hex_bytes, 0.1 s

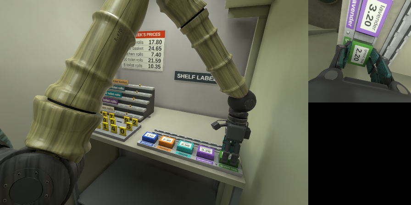R 317 363 478, 0 100 -1, 40 0 91, 51. Camera 1249, 1 30 95, 100 -4 0

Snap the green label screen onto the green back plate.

7F77FF82F800800800A1A
